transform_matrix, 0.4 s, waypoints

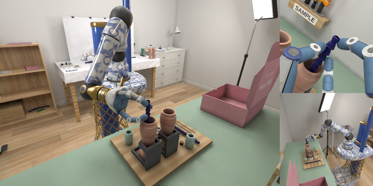R 616 -191 240, 92 40 0, 40 -92 2, 27, tips 0 -10 147, 21 16 147, -21 17 147. Base. Camera 930 -438 468, -74 53 -41, 58 82 0
matrix: -0.012 0.399 0.917 0.616 0.017 -0.917 0.399 -0.191 1.000 0.020 0.004 0.240; gripper: 0.027; thumb: 0.000 -0.010 0.147; index: 0.021 0.016 0.147; middle: -0.021 0.017 0.147
base: 0.000 0.000 0.000

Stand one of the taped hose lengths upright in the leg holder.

matrix: -0.012 0.399 0.917 0.604 0.017 -0.917 0.399 -0.202 1.000 0.021 0.004 0.252; gripper: 0.038; thumb: 0.000 -0.018 0.146; index: 0.029 0.019 0.147; middle: -0.028 0.019 0.147
